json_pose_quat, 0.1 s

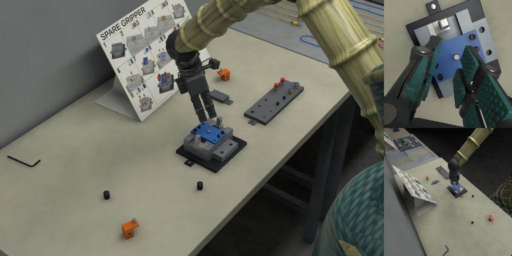R 757 -310 125, -18 -21 -96, -83 56 3, 26. Base. Camera -110 747 1164, 51 -59 -63, -75 -66 0
{"arm": {"position": [0.757, -0.310, 0.125], "rotation": [0.131, 0.465, -0.874, 0.051], "gripper": 0.026}, "base": [0.000, 0.000, 0.000]}

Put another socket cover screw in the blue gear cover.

{"arm": {"position": [0.745, -0.353, 0.126], "rotation": [0.120, 0.597, -0.793, 0.020]}}
